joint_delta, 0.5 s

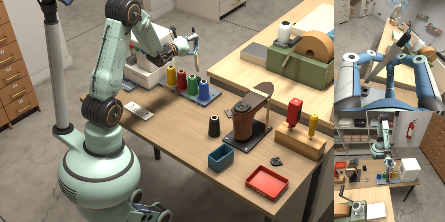R joints -10 15 130 15 -59 83, 583 52 1072, 99 -4 -12, -5 -100 -1, 10, tips 0 -21 132, 6 7 130, -7 7 130. Torso joints 230. Base. Camera -688 -1047 2025, 53 56 -63, 68 -73 -7

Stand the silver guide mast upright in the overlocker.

R498515502501470499490t500520483i497483492m501485494 B500500500
